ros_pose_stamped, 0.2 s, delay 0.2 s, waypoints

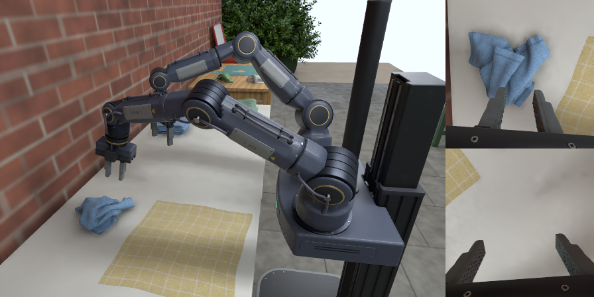R 615 -126 1000, 9 0 -100, 81 -58 7, 90. L 704 87 961, 26 1 -97, -97 -4 -26, 34. Base. Camera 210 813 1457, 16 -87 -46, -99 -17 -3
right_pose: {position: {x: 0.6152, y: -0.1255, z: 0.9998}, orientation: {x: 0.887, y: 0.459, z: 0.039, w: 0.020}}
right_gripper: {position: 0.0899}
left_pose: {position: {x: 0.7039, y: 0.0869, z: 0.9611}, orientation: {x: -0.716, y: 0.686, z: -0.091, w: 0.092}}
left_gripper: {position: 0.0337}
base: {forward: 0.0000, left: 0.0000, turn_left: 0.000}

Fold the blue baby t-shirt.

left_pose: {position: {x: 0.7102, y: 0.0829, z: 0.9556}, orientation: {x: -0.609, y: 0.779, z: -0.083, w: 0.126}}
base: {forward: 0.0000, left: 0.0002, turn_left: 0.000}
